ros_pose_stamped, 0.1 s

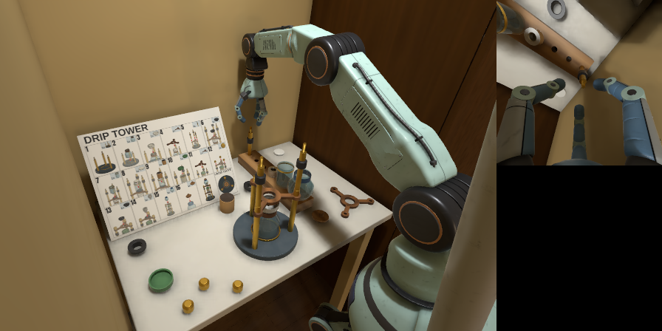R 577 -264 195, -1 1 -100, 96 -27 -1, 50, tips 0 -33 147, 28 16 146, -29 17 147. Base. Camera 15 539 659, 48 -67 -56, -80 -60 4
pose: {position: {x: 0.5769, y: -0.2643, z: 0.1950}, orientation: {x: -0.796, y: -0.606, z: 0.000, w: 0.006}}
gripper: {position: 0.0501}
thumb: {thumb_x: 0.0000, thumb_y: -0.0328, thumb_z: 0.1467}
index: {index_x: 0.0285, index_y: 0.0164, index_z: 0.1463}
middle: {middle_x: -0.0290, middle_y: 0.0166, middle_z: 0.1470}
base: {forward: 0.0000, left: 0.0000, turn_left: 0.000}

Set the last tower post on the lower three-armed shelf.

pose: {position: {x: 0.5847, y: -0.2681, z: 0.1793}, orientation: {x: -0.786, y: -0.619, z: -0.003, w: 0.002}}
gripper: {position: 0.0497}
thumb: {thumb_x: 0.0000, thumb_y: -0.0332, thumb_z: 0.1467}
index: {index_x: 0.0286, index_y: 0.0166, index_z: 0.1464}
middle: {middle_x: -0.0289, middle_y: 0.0165, middle_z: 0.1470}
